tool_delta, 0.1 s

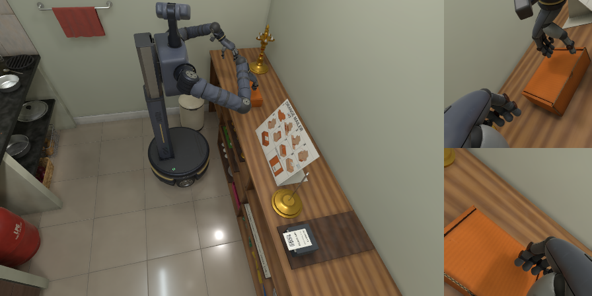R 253 1056 1329, -13 99 -2, 97 13 20, 65, tips 15 6 124, 21 86 126, 4 87 125, -12 88 122, -27 90 109. L 120 984 1545, 10 99 -4, -93 10 35, 70, tips 15 -4 125, 21 -90 126, 4 -90 125, -13 -90 122, -27 -91 108. Base. Camera 1186, 6 80 60, 100 -7 0

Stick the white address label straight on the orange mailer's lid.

R477489482496500485501t500499500i500501500m500500500r500500500l500499500 L500500500t500500500i500500500m500500500r500501500l500500500 B500500500
